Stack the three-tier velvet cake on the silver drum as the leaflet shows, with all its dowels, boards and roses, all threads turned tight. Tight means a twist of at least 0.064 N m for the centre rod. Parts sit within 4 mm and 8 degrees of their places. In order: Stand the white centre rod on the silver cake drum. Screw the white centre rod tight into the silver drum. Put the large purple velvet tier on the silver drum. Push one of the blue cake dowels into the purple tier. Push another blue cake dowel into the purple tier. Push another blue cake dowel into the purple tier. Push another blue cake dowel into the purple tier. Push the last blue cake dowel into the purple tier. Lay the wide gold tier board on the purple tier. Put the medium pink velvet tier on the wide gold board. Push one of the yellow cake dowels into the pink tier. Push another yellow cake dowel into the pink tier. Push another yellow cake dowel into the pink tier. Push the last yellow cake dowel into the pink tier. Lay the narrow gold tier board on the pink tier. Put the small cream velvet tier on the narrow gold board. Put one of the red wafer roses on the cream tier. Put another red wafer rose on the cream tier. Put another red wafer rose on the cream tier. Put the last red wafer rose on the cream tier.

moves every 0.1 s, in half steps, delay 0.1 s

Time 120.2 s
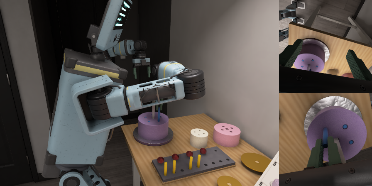C519 R523608495499600498400499492011e545548423 L501581573505599486594500535090e431544614

R500540500
R500548500
R500552500
R500548500
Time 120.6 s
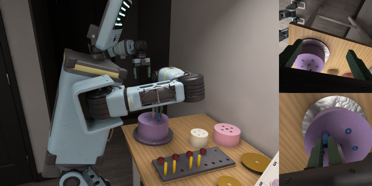C519 R523618495499600498400499492011e545552423 L501581573505599486594500535090e431544614

R500540500
R500526500502500500511
R500512500
hold
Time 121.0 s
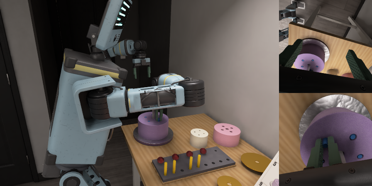C519 R523623495499600499400499492022e546556424 L501581573505599486594500535090e431544614

hold
R500500500
hold
hold
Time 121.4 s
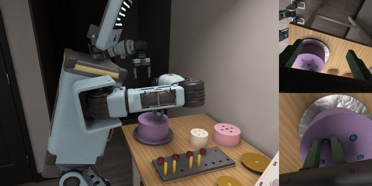C519 R523623495499600499400499492022e546556423 L501581573505599486594500535090e431544614

hold
hold
R500482500
R500460500
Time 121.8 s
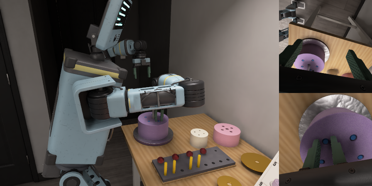C519 R523622495499600499400499492022e546555423 L501581573505599486594500535090e431544614

R500434500e495456497
R500412500
R500398500
R500394500
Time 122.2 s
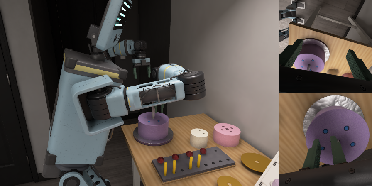C519 R523604495500600499400499492022e544545422 L501581573505599486594500535090e431544614

R500400500498500500500e485444499
R500408500
R498430500
R500456500
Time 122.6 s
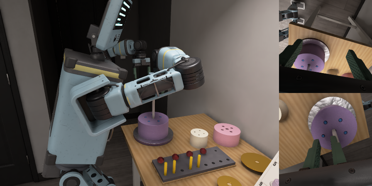C519 R523584495499600498400499492022e542535422 L501581573505599486594500535090e431544614

R502478500
hold
hold
hold
B501498498
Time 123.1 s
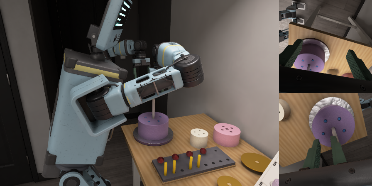C519 R523581495499600498400499492022e541534422 L501581573505599486594500535090e431544614

B502494495
B504489491
B506484487
B507480484
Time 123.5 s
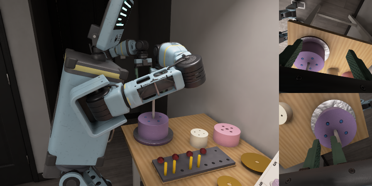C519 R526581489499600498400499495022e543534416 L507581568505599485595500532090e438544611

B508477481
R500500500 B509474478
B510470475
B511468473
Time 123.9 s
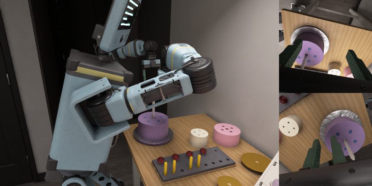C519 R535581474499600498400499501022e547534399 L521581553504599485597500526090e455544601

B512466471
B513464470
B513463470
B513463470
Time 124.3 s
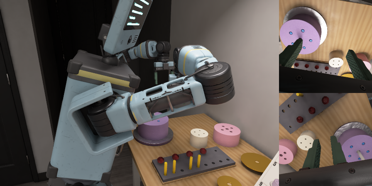C519 R547581448499600498401499512022e550534376 L541581529502599485599500516090e477544585

B512463469
B512464469
B512465471
B512467473
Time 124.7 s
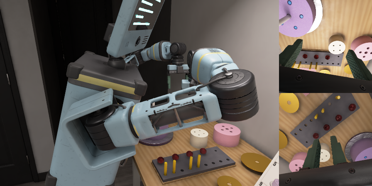C519 R555581424499600499402499521022e551534352 L556581505501599485600500507090e498544567

B511469474
B510472476
B508475479
B507479482
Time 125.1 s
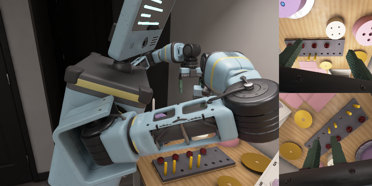C519 R559581407499600499404499527022e550534333 L565581488500599485600500500090e513544551

B506483486
B505487489
B504491493
B502496496
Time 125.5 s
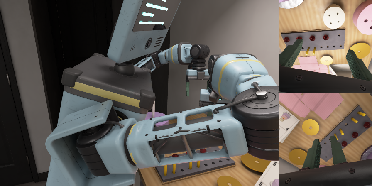C519 R561581398499600499405499531022e550534323 L570581478499599485600500497090e521544543

hold
hold
hold
hold
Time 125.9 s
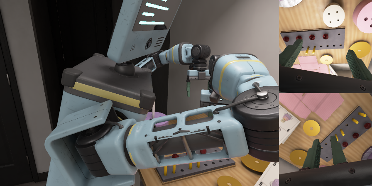C519 R560581398499600498405499531022e550534323 L570581478499599485600500497090e521544543

hold
hold
hold
R502504502500506500540 L504504499500500500520
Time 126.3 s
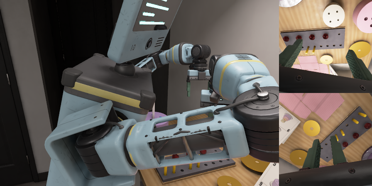C519 R561581398499600499405499531022e550534323 L570581478499599485600500496090e521544543

R507508503500514500540 L507508496
R513512505500522502540 L511510496
R518516506498530502540 L511508496
R518520508498534500540 L511510496
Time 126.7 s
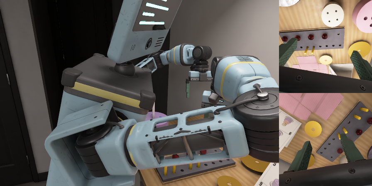C519 R563584399497600498411499546073e550535324 L572583477499599485600501496110e522544542

R518520508500536500537 L513512495
R520520506500536502500e503498512 L517516494
R520520508500536502500 L521520491
R520520508498536500500 L523522491
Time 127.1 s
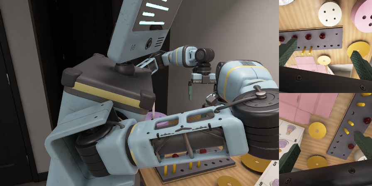C519 R567588400496600499427498569110e551536327 L576586476499599485600501496110e525545540

R520520508498536500500 L523520491
R520520508500536502500 L523520491
R520520508500536502500 L525522491
R518520508500536502500e502500510 L527524490
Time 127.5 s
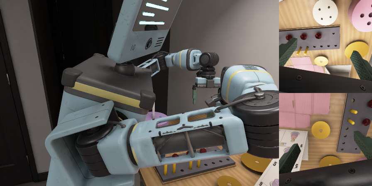C519 R572593402495600499449499586110e553538329 L581591474499599485600501496110e529546538

R518520508500538500500e503500512 L527524490500502500500
R520518508498538500500e505506513 L525524491
R520522508498536502500e505508513 L525526491
R520520508500536502500 L527524490
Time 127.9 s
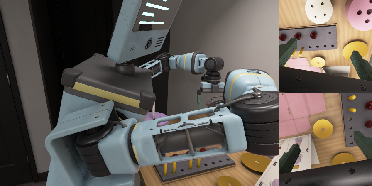C519 R576597404494600499476499597110e553539332 L587597472498599485600501495110e533548535

R520518508500536500500 L527522490
R518522508498536502500 L527524490
R519520510500536502500 L527522490
R520520508500536500500 L527524490
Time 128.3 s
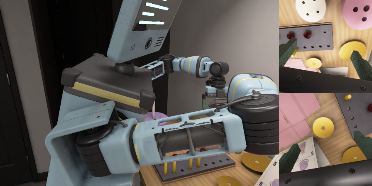C519 R580602406492600501504500600110e555541335 L593602469498599485600501495110e538549531

R520520508498536500500e503504514 L527524490
R520520508500536502500e503502516 L525524491e517500482
R520520508500536502500 L525524491e517502482
R520518508500536500500 L526522488
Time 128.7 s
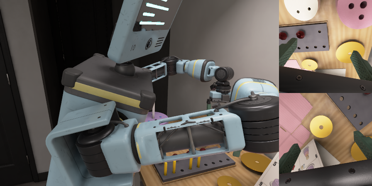C519 R585606408492600502532501595110e555542338 L599607467499599485600501495110e541550527

R520522508500536500500 L526526488
R521520510500536500500 L527522490
R521520510500536502500 L525524491
R520520508502536502500 L525524491500502498500
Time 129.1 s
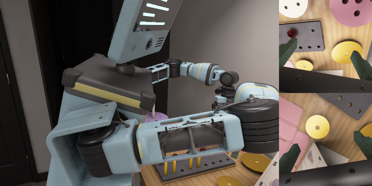C519 R589611410492600504557501582110e556545341 L604612465499599485600501495110e546553522

R520520508502536500500e503508512 L527524490
R520520508502536500500e501502512 L527524490500500500500
R521518510502536500500 L527524490
R521522510502536500500 L527526490
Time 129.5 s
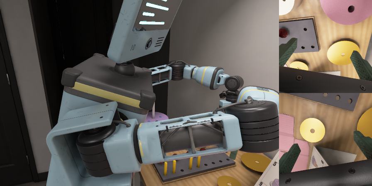C519 R594615412494600507578500563110e557547344 L610618463499599485600501495110e549556517

R521520510502536500500 L527522490
R520520508502536500500 L525524491
R520520508502536502500 L525524491
R522520508502538502500 L527524490
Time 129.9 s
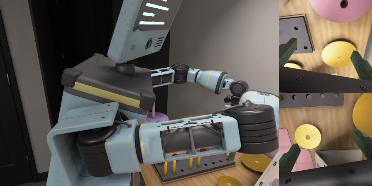C519 R598620414496599509592500538110e558550347 L616623460499599485600501495110e553559512

R521520510502538500500e501506516 L526524488
R521520510502536500500e500504518 L526524488
R522518508502536500500 L527524490
R522520508502536500500 L527522490500502498500
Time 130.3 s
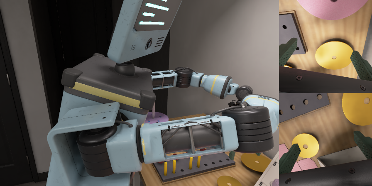C519 R603624416499599511599500510110e558552350 L622628458499599485600500495110e556563504

R520522508502536500500 L525526491
R520520508502536500500 L525524491
R520520508502536500500 L523522491
R522520508502536500500 L521524491
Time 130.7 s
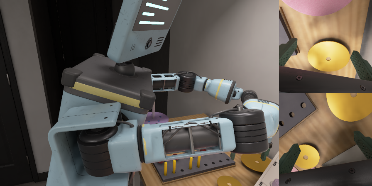C519 R608629418503599512598500482110e558556354 L627634456499599484600500494110e559567497

R522520508502536500500e499510525 L519524494
R520520508502536500500 L517524494
R521518510502536500500 L517522494500500500500
R520520508502536500500 L513520493
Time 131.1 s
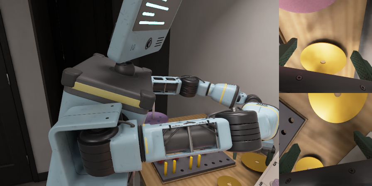C519 R613634420507599512588500452110e557559360 L631640454499599484600500493110e560571489

R522520508502536500500 L507516496
R520524508502534500500 L504512499
R518530506502530500500 L502512502
R511534504502518500500 L500512500
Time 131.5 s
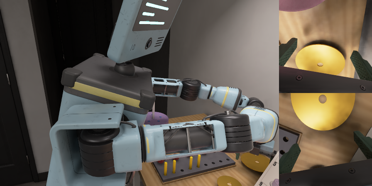C519 R617639421509599511575500433110e556565365 L632642454499599484600500493110e561573485

R504532501500508500500 L500512498
R502520500
R500508500
hold
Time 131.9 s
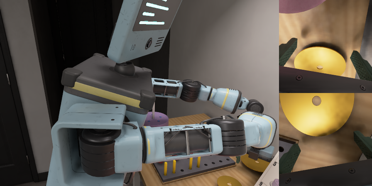C519 R618644421510599510572500431110e556568368 L632644454499599484600500493110e560574485

hold
R500506500500500500460 L500506502500500500460
R502510502 L500512502
R502514502 L502516500
R500514502 L502514500
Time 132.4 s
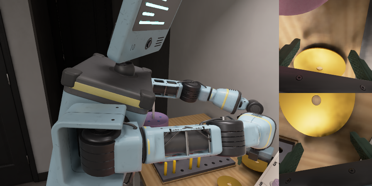C519 R618645421510599510572500431082e555570369 L632645454499599484600500493084e560575484

R503514505 L500514498
R506510509 L496512493
R509506512 L497506488
R509502512 L497502488
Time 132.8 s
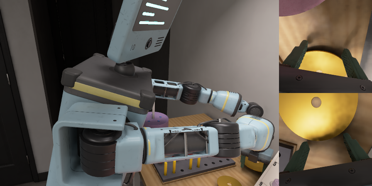C519 R619648423509599511572500431070e553574374 L632648453499599484600500493070e560577482

L498500490
hold
hold
hold
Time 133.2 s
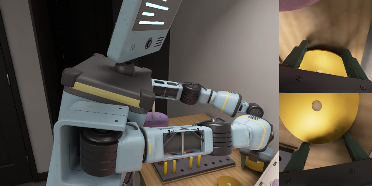C519 R620648423509599510572500430070e552575377 L632648453500599485600500495070e560577482

hold
hold
R499500506e501510494
Re501514494
hold
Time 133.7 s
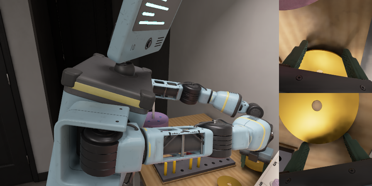C519 R620648423509599510571500430070e552577376 L632648452500599485600500495070e560577483

Re500512498
R499490506 L496490491e502488502
R500476508 L496476489
R502452508 L496454491
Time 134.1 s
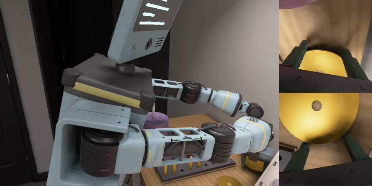C519 R620646423509599509571500430070e553577374 L632646452500599486600500495070e561574484

R500436508 L496438489
R500416508 L496418489
R500404508 L496404489
R500396508 L496398491e500442510
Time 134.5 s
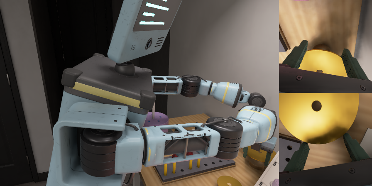C519 R620629423509599509571500430070e555568370 L632629452500599486600499495070e561566488

R498396509 L494398491
R500394508 L494396489
R500394508 L496396489
R500396508 L496398489
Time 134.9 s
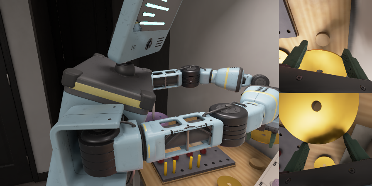C519 R620607423509599509571500430070e555557369 L632607452500599486600499495070e560554488

R498396509e485442526 L494398491
R484402514e488442511 L481404496
R465412520 L461414500
R449446527 L442446508e476464571
